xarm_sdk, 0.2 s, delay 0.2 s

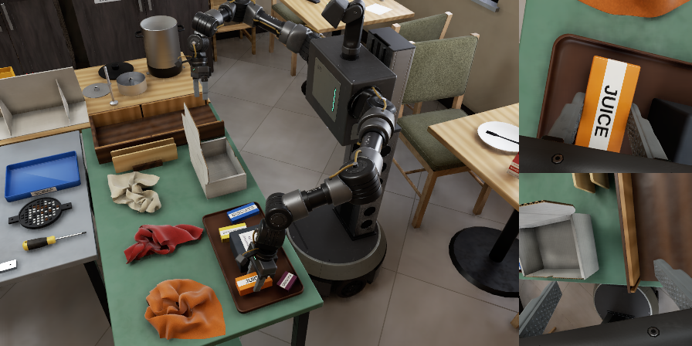R 560 -276 217, 12 41 -90, 13 -91 -40, 110. L 595 540 42, 26 2 -97, 5 -100 0, 47. Base. Camera 834 1302 1202, -24 -71 -67, -95 32 0
right.set_servo_cartesian([560.5, -275.7, 217.4, -156.4, -9.3, 4.0])
right.set_gripper_position(850)
left.set_servo_cartesian([594.9, 540.3, 42.3, -179.8, -15.1, 2.6])
left.set_gripper_position(367)
base.move(0.0, 0.0, 0.0)

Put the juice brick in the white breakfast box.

right.set_servo_cartesian([559.8, -276.4, 218.0, -156.3, -9.4, 4.0])
left.set_servo_cartesian([591.0, 505.5, 123.4, -179.8, -15.1, 2.5])
left.set_gripper_position(307)
